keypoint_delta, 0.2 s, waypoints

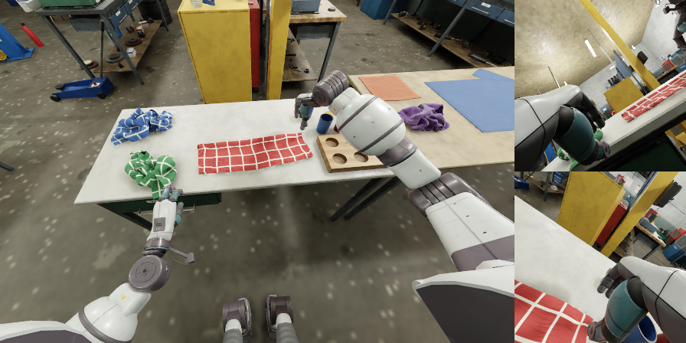R 203 540 644, 0 100 0, -10 0 99, 61, tips 21 17 153, 30 99 154, 6 99 154. L -299 603 270, -9 65 76, 6 76 -65, 30, tips 21 -33 154, 30 -83 155, 6 -83 154. Base. Camera 1444, 0 83 55, 100 0 0

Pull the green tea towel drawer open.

R499500501501500500501500500t500499500i500500500m500500500 L482543474497480521498481508t500499500i500500500m500500500 B500500500
